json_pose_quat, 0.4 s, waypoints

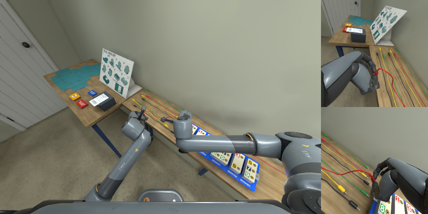R 497 -119 91, 24 4 -97, 85 -50 19, 0, tips 16 35 108, 25 55 109, 6 45 63, -14 43 56. L 525 102 100, 52 -49 -70, -55 -82 17, 0, tips 18 -34 109, 25 -54 109, 6 -45 63, -14 -43 56. Base. Head 0 48. Camera 129 0 625, 67 0 -74, 0 -100 0
{"right": {"position": [0.497, -0.119, 0.091], "rotation": [0.042, 0.859, 0.498, 0.114], "gripper": 0.000, "thumb": [0.016, 0.035, 0.108], "index": [0.025, 0.055, 0.109], "middle": [0.006, 0.045, 0.063], "ring": [-0.014, 0.043, 0.056]}, "left": {"position": [0.525, 0.102, 0.100], "rotation": [0.184, 0.891, -0.237, 0.340], "gripper": 0.000, "thumb": [0.018, -0.034, 0.109], "index": [0.025, -0.054, 0.109], "middle": [0.006, -0.045, 0.063], "ring": [-0.014, -0.043, 0.056]}, "base": [0.000, 0.000, 0.000], "head": [-0.002, 0.836]}

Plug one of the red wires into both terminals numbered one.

{"right": {"position": [0.494, -0.177, 0.117], "rotation": [-0.114, 0.884, 0.371, 0.260], "thumb": [0.020, 0.048, 0.101], "index": [0.024, 0.043, 0.101], "ring": [-0.013, 0.043, 0.056]}, "left": {"position": [0.528, 0.004, 0.119], "rotation": [0.209, 0.876, -0.288, 0.326], "thumb": [0.021, -0.047, 0.102], "index": [0.024, -0.041, 0.099]}}
